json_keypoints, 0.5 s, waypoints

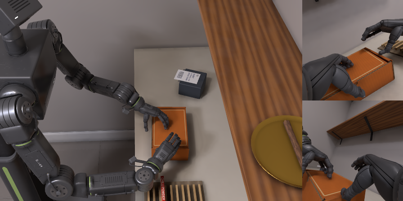R 554 -66 118, 23 84 -49, 59 28 76, 63, tips 14 1 102, 18 77 106, 3 76 105, -10 77 102, -23 78 91. L 510 34 83, 21 -34 -92, -97 1 -23, 71, tips 12 2 105, 18 -80 105, 4 -83 105, -10 -86 101, -23 -81 89. Base. Camera 499 -944 1230, -1 71 -71, 100 0 -1
{"right": {"points": [526.0, -167.1, 176.5, 529.7, -77.7, 86.5, 578.4, -54.8, 149.1], "thumb": [13.7, 1.3, 102.4], "index": [18.0, 76.5, 105.6], "middle": [3.1, 76.4, 105.3], "ring": [-10.1, 77.4, 102.0], "little": [-23.4, 78.3, 90.5]}, "left": {"points": [485.4, 75.4, 192.7, 466.3, 35.1, 72.5, 554.5, 33.8, 93.0], "thumb": [12.4, 1.8, 104.8], "index": [17.7, -79.9, 105.5], "middle": [4.0, -82.9, 104.6], "ring": [-10.2, -85.6, 101.4], "little": [-22.9, -81.0, 89.4]}, "base": [0.0, 0.0, 0.000]}

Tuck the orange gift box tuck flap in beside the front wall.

{"right": {"points": [539.1, -180.1, 228.5, 531.8, -105.7, 125.9, 588.3, -74.7, 177.7], "thumb": [12.1, 1.9, 104.3], "index": [18.0, 76.7, 105.6], "middle": [3.2, 77.1, 105.3], "ring": [-10.1, 77.6, 102.0], "little": [-22.8, 77.7, 90.5]}, "left": {"points": [486.5, 73.8, 206.8, 486.2, 32.8, 91.4, 534.6, 32.1, 102.1], "thumb": [12.4, -18.0, 104.9], "index": [17.7, -57.8, 105.5], "middle": [3.2, -59.3, 105.7], "ring": [-11.0, -61.5, 102.1], "little": [-22.8, -59.4, 91.6]}, "base": [0.2, -0.1, 0.001]}
